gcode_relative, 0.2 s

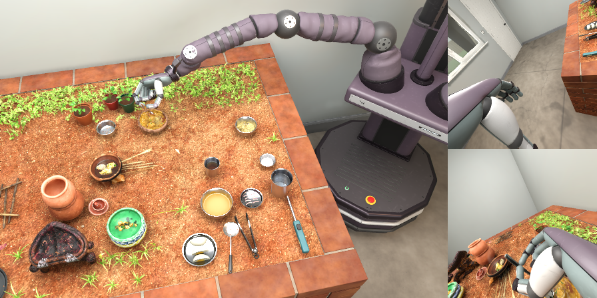R 736 -770 878, 86 27 -44, 32 -95 4, 0, tips 17 31 122, 17 48 124, 7 38 65, -9 36 57, -23 36 52. L 589 328 1007, 0 0 -100, -100 0 0, 114, tips 15 24 137, 21 -109 141, 4 -109 141, -13 -110 136, -28 -111 118. Camera 1350 -17 1905, -49 -33 -81, -55 83 0

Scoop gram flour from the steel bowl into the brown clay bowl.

T1 G91 G1 X-11.7 Y-4.9 Z5.6 A2.7 B-7.5 C-0.2 S0.1
T2 G91 G1 X0.0 Y-0.1 Z0.0
